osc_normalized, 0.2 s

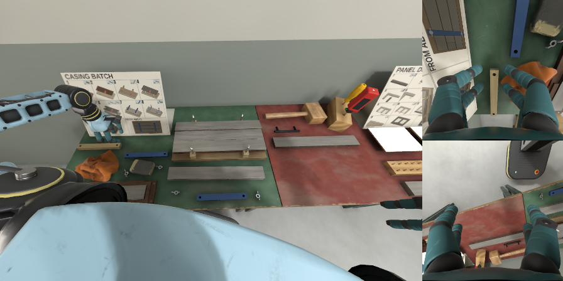R 244 -401 291, 0 0 -100, 0 100 0, 112, tips 19 -66 131, 19 66 131, -19 66 131, -19 -66 131. L 337 532 93, 0 -1 -100, -95 -30 0, 33, tips 19 25 131, 19 -25 131, -19 -25 131, -19 25 131. Base. Head 16 58. Camera 117 19 618, 51 15 -85, 27 -96 0

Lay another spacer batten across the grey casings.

[0.000, 0.000, 0.000, 0.000, 0.000, 0.000, -1.00, 0.000, 0.000, 0.000, 0.000, 0.000, 0.000, 0.000, 0.000, 0.000, 0.000, 0.000, 0.000, -0.097, 0.269, -0.004, 0.000, 0.000, 0.000, 0.40, 0.000, 0.000, 0.000, 0.000, 0.000, 0.000, 0.000, 0.000, 0.000, 0.000, 0.000, 0.000, 0.000, 0.000, 0.000, 0.000, 0.000]
